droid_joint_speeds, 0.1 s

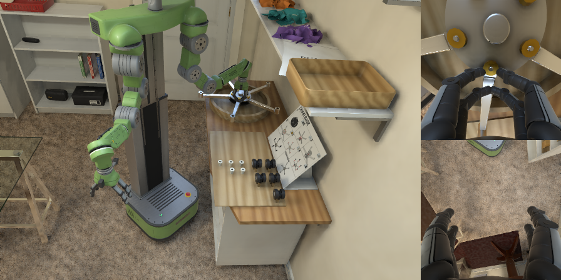R joints 52 -22 79 53 124 142 41, 326 -512 974, 0 0 -100, 86 52 0, 126, tips 18 -74 147, 18 74 147, -18 74 147, -18 -74 147. L joints 81 -8 41 70 133 131 -96, 144 595 873, 0 -1 -100, 84 55 0, 16, tips 19 16 145, 18 -16 145, -18 -5 141, -18 5 141. Torso joints 787. Base. Camera 1109 -855 1978, -48 59 -65, 73 68 7

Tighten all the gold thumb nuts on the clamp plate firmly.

[-0.01, 0.00, 0.00, 0.00, 0.00, 0.00, 0.00, 0.00, 0.000, 0.000, 0.000, 0.000, 0.000, 0.000, 0.000, 0.000, 0.000, 0.000, 0.000, 0.000, 0.00, -0.06, 0.08, -0.06, -0.01, -0.07, -0.64, 0.99, 0.000, 0.000, 0.000, 0.000, 0.000, 0.000, 0.000, 0.000, 0.000, 0.000, 0.000, 0.000, 0.000, 0.000, 0.000, 0.00]
